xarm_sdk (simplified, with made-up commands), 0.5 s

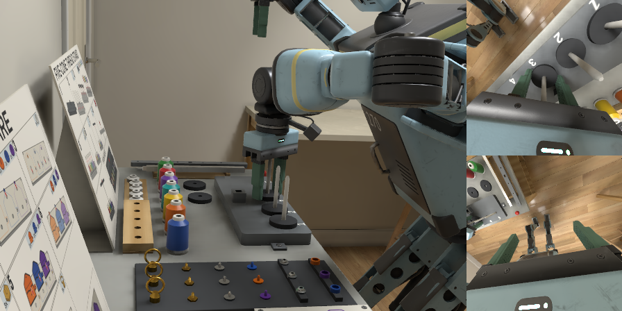R 406 -148 336, 0 0 -100, 0 -100 0, 110. L 412 249 43, -1 0 -100, 75 66 0, 48. Base. Camera 573 1288 383, -8 -96 -25, -100 7 7
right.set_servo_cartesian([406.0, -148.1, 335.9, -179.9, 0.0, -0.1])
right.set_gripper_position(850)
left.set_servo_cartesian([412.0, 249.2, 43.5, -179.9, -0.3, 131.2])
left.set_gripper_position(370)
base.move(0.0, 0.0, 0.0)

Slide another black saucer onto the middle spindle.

right.set_servo_cartesian([406.0, -148.1, 336.0, -179.9, 0.0, -0.1])
left.set_servo_cartesian([412.1, 248.9, 38.9, -179.9, -0.3, 131.2])
left.set_gripper_position(486)
base.move(0.0, -0.2, 0.0)
